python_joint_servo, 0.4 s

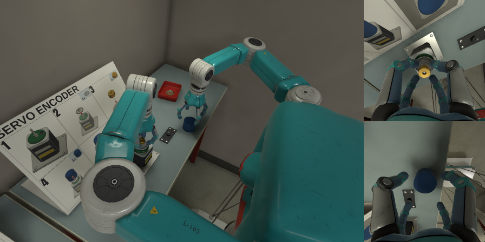R joints 82 67 -70 120 94 -87 -64, 404 -234 80, 0 0 -100, -70 72 1, 85, tips 0 -49 123, 49 0 123, 0 49 123, -49 0 123. L joints 99 26 -74 77 -84 91 -2, 491 14 113, 0 0 -100, 28 -96 0, 35, tips 0 24 123, 24 0 123, 0 -24 123, -24 0 123. Torso joints 331. Base. Camera 250 383 644, 21 -69 -69, -90 -42 14
right.servo_j([1.425, 1.175, -1.224, 2.100, 1.644, -1.510, -1.115])
right.gripper.move(0.085)
right.move_thumb(0.000, -0.049, 0.123)
right.move_index(0.049, 0.000, 0.123)
right.move_middle(0.000, 0.049, 0.123)
right.move_ring(-0.049, 0.000, 0.123)
left.servo_j([1.719, 0.450, -1.298, 1.344, -1.464, 1.581, -0.042])
left.gripper.move(0.035)
left.move_thumb(0.000, 0.024, 0.123)
left.move_index(0.024, 0.000, 0.123)
left.move_middle(0.000, -0.024, 0.123)
left.move_ring(-0.024, 0.000, 0.123)
torso.move(0.331)
base.move(0.000, 0.000, 0.000)

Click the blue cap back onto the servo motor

right.move_index(0.050, 0.000, 0.123)
right.move_middle(0.000, 0.050, 0.123)
right.move_ring(-0.050, 0.000, 0.123)
left.servo_j([1.741, 0.451, -1.331, 1.341, -1.442, 1.562, 0.896])
